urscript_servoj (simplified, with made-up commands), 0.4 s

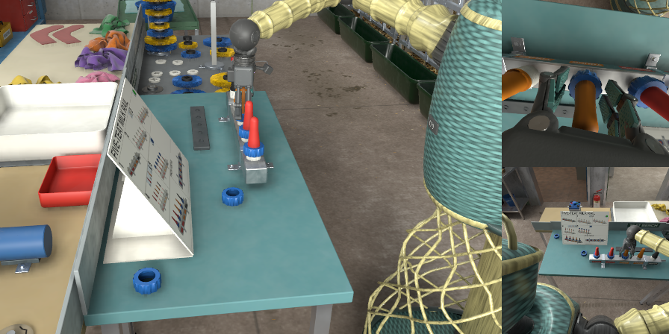R joints 111 66 64 117 -86 -81 -128, 640 -358 107, 0 0 -100, 6 100 0, 64. Torso joints 619. Base. Camera 639 1053 717, -1 -87 -50, -100 1 2
servoj([1.9385, 1.1603, 1.1149, 2.0418, -1.4951, -1.4061, -2.2426])
rq_move(109)
set_torso([0.619])
set_base([0.000, 0.000, 0.0000])

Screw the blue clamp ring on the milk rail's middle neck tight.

servoj([1.9053, 1.1663, 1.1494, 2.0405, -1.5051, -1.4155, -2.2446])
rq_move(143)
set_torso([0.622])
